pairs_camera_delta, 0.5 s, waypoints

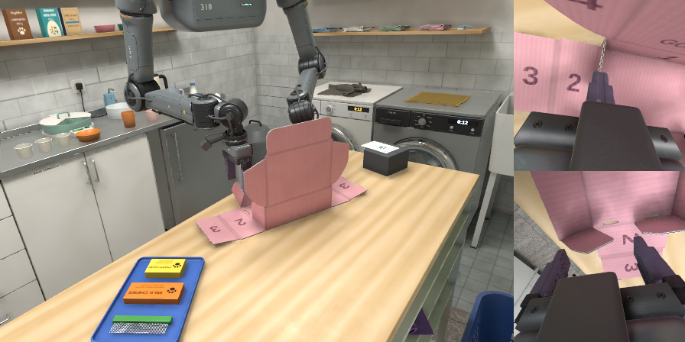R -53 31 1083, 5 91 40, 50 32 -80, 94. L 191 22 1124, 26 97 2, -87 24 -43, 0. Base. Camera 559, -6 -91 -40

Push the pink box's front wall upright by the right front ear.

R: position x=+20 y=+16 z=-22 rotation rx=+0.1 ry=+0.9 rz=+0.4 | L: position x=+1 y=+3 z=+1 rotation rx=+0.2 ry=-0.1 rz=+0.0 | base forward=+0 left=+0 turn_left=+0.0
